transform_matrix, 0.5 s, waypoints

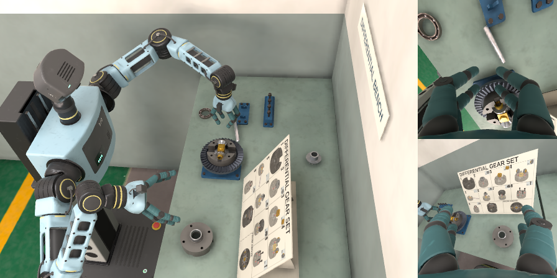R 434 -247 312, 80 37 -48, 22 -92 -33, 112, tips 19 -66 131, 19 66 131, -19 66 131, -19 -66 131. L 521 247 113, -1 0 -100, 94 -35 -1, 27, tips 19 22 131, 19 -22 131, -19 -22 131, -19 22 131. Base. Camera 698 -809 1223, -16 64 -75, 99 14 -8
right matrix: 0.561 0.221 0.798 0.434 -0.159 -0.917 0.366 -0.247 0.813 -0.332 -0.479 0.312; gripper: 0.112; thumb: 0.019 -0.066 0.131; index: 0.019 0.066 0.131; middle: -0.019 0.066 0.131; ring: -0.019 -0.066 0.131
left matrix: 0.353 0.936 -0.007 0.521 0.936 -0.353 -0.001 0.247 -0.003 -0.006 -1.000 0.113; gripper: 0.027; thumb: 0.019 0.022 0.131; index: 0.019 -0.022 0.131; middle: -0.019 -0.022 0.131; ring: -0.019 0.022 0.131
base: 0.000 0.000 0.000

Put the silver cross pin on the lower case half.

right matrix: 0.562 0.221 0.797 0.434 -0.160 -0.917 0.367 -0.247 0.812 -0.333 -0.479 0.312
left matrix: 0.940 0.342 -0.003 0.531 0.342 -0.940 0.003 0.249 -0.001 -0.004 -1.000 0.109; gripper: 0.028; index: 0.019 -0.022 0.130
